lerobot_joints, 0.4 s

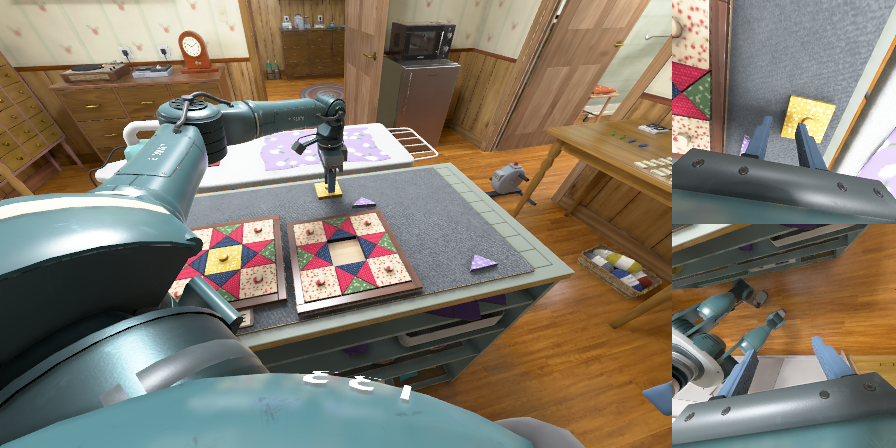R joints 110 52 -103 113 -64 87 4, 374 -184 175, -19 13 -97, 81 -55 -23, 75. L joints 90 52 -99 61 -88 82 -29, 558 443 64, 2 3 -100, 62 78 4, 33. Torso joints 398. Base. Head 38 43. Camera 94 52 472, 57 45 -68, 62 -78 0
{"right_j1.pos": 110.5, "right_j2.pos": 51.9, "right_j3.pos": -102.7, "right_j4.pos": 113.4, "right_j5.pos": -64.0, "right_j6.pos": 87.2, "right_j7.pos": 3.6, "right_grip.pos": 68, "left_j1.pos": 89.9, "left_j2.pos": 52.0, "left_j3.pos": -98.5, "left_j4.pos": 61.1, "left_j5.pos": -88.0, "left_j6.pos": 81.6, "left_j7.pos": -29.3, "left_grip.pos": 30, "t1.pos": 398.4, "forward.pos": 0.0, "left.pos": 0.0, "turn_left.pos": 0.0, "pan.pos": 38.5, "tilt.pos": 43.0}

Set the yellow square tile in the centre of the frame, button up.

{"right_j1.pos": 110.5, "right_j2.pos": 51.9, "right_j3.pos": -102.7, "right_j4.pos": 113.4, "right_j5.pos": -64.0, "right_j6.pos": 87.2, "right_j7.pos": 3.6, "right_grip.pos": 68, "left_j1.pos": 87.6, "left_j2.pos": 42.4, "left_j3.pos": -96.8, "left_j4.pos": 36.6, "left_j5.pos": -84.5, "left_j6.pos": 83.6, "left_j7.pos": -44.4, "left_grip.pos": 30, "t1.pos": 398.4, "forward.pos": 0.0, "left.pos": 0.0, "turn_left.pos": 0.0, "pan.pos": 38.5, "tilt.pos": 43.0}
